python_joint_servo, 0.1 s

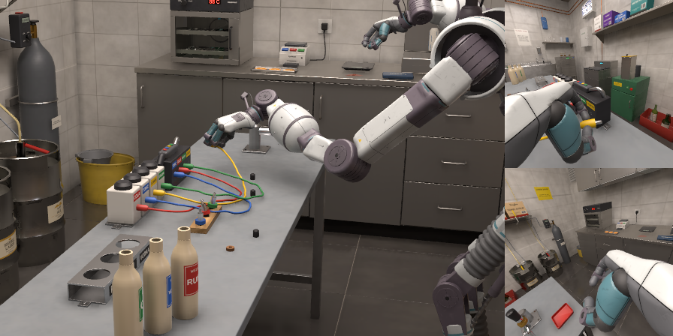R joints 114 97 -78 135 58 -63 108, 601 -424 1186, 48 43 -76, 67 -75 0, 14, tips 24 34 133, 26 82 135, 9 54 92. L joints 66 10 -34 76 -31 -96 108, 930 210 889, 54 18 -83, -10 -96 -27, 2, tips 23 -41 133, 27 -71 135, 9 -56 78. Torso joints 463. Base. Camera -393 2462 1586, 44 -85 -28, -89 -46 1
right.servo_j([1.993, 1.692, -1.358, 2.362, 1.009, -1.097, 1.892])
right.gripper.move(0.014)
right.move_thumb(0.024, 0.034, 0.133)
right.move_index(0.026, 0.082, 0.135)
right.move_middle(0.009, 0.054, 0.092)
left.servo_j([1.158, 0.166, -0.586, 1.331, -0.542, -1.669, 1.892])
left.gripper.move(0.002)
left.move_thumb(0.023, -0.041, 0.133)
left.move_index(0.027, -0.071, 0.135)
left.move_middle(0.009, -0.056, 0.078)
torso.move(0.463)
base.move(0.000, 0.000, 0.000)

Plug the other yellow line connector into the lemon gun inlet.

right.servo_j([1.993, 1.692, -1.359, 2.362, 1.010, -1.096, 1.892])
right.move_index(0.026, 0.083, 0.135)
left.servo_j([1.203, 0.109, -0.579, 1.209, -0.632, -1.760, 1.986])
left.gripper.move(0.000)
left.move_thumb(0.028, -0.062, 0.122)
left.move_index(0.031, -0.053, 0.123)
left.move_middle(0.009, -0.056, 0.079)
